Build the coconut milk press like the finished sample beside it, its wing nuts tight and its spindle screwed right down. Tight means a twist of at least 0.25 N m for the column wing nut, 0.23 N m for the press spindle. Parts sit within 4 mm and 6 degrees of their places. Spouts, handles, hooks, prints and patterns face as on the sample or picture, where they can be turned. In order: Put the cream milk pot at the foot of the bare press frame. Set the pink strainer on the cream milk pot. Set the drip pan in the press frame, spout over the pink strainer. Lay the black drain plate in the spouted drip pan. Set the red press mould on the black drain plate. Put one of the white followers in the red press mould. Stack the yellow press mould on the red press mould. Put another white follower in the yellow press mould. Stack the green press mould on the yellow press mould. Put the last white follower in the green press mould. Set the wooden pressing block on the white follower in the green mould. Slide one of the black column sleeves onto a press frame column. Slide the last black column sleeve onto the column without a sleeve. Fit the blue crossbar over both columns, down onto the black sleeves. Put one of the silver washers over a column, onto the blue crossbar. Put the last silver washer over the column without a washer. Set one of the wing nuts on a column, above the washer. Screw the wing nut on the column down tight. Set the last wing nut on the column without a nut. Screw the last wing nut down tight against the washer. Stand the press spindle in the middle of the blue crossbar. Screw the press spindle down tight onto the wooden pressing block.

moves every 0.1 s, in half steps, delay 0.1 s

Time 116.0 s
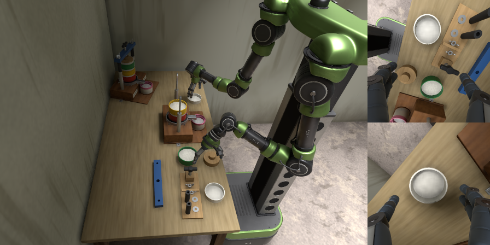C542 R536764622500600500444500417121t500431646i512568647m488568647e591703550 L544738446500600500407500463125t500572645i512430647m488430646e637703418

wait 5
R500498500
hold
hold
hold
R500514498500502500500
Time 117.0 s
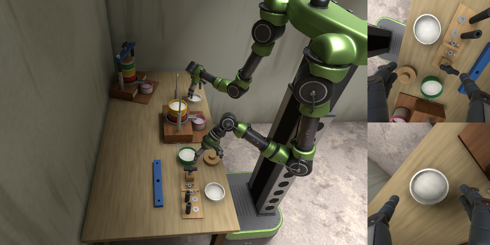C542 R536764622500600500444500417121t500431646i512568647m488568647e591703550 L544738446500600500407500463125t500572645i512430647m488430646e637703418

R500532498
R500550498
R500558498
R502550498
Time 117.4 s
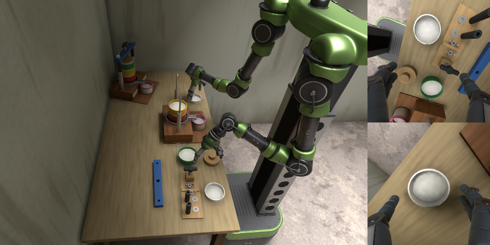C542 R536768622500600500443500418121t500431646i512568647m488568647e590703551 L544738446500600500407500463125t500572645i512430647m488430646e637703418

R502538498
hold
hold
R502502500
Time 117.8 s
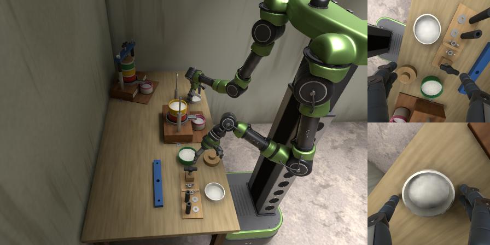C542 R536776622500600500443500418121t500431646i512568647m488568647e589702551 L544738446500600500407500463125t500572645i512430647m488430646e637702418

hold
hold
hold
Rt500504500i500496500m500495500
hold
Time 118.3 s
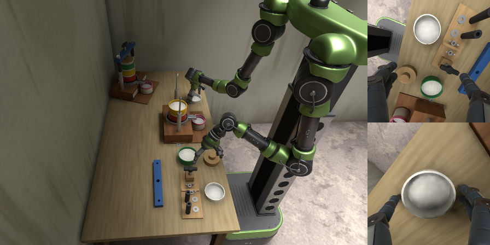C542 R536776622500600500443500418116t500433646i512566647m488566647e589702551 L544738446500600500407500463125t500572645i512430647m488430646e637703418

Rt500504500i500496500m500496500
Rt500504500i500496500m500496500
Ri500496500m500496500
Rt500503500i500496500m500496500
Rt500503500i500496500m500496500
Rt500503500i500496500m500496500
Rt500503500i500496500m500496500
Rt500503500i500496500m500496500
Rt500498500i500496500m500501500
Rt500502500i500498500m500498500
Rt500511501i500494501m500492501
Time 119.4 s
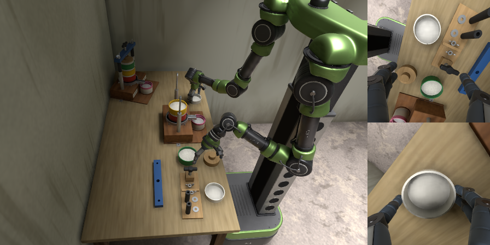C542 R536776622500600500443500418100t500440646i512556647m488557647e589702551 L544738446500600500407500463125t500572645i512430647m488430646e637703418

Rt500519501i500489501m500486501
R502488498t500519501i500486501m500485501
R502468498t500519500i500484500m500484500
R497442484502494500500m500483500
R493414463502486500500
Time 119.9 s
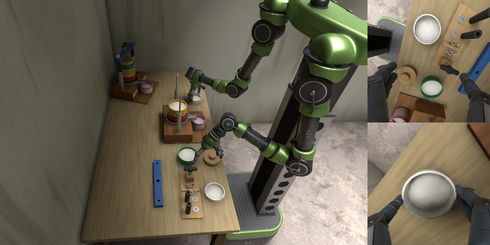C542 R536774622500600500443500418095t500443646i512555647m488555647e590702551 L544738446500600500407500463125t500572645i512430647m488430646e637702418

R486400435500476500500
R483396416500468500500
R480400400500464500500
R481404394500462500500
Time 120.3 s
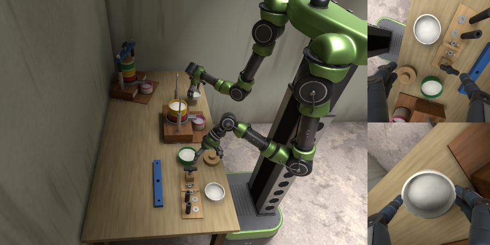C542 R533759612500600501455501411095t500443645i512555647m488555647e594704546 L544738446500600500407500463125t500572645i512430647m488430646e637702418

R482404389498460500500
R484404391498460500500
R486404391498460500500
R488406390498460500500
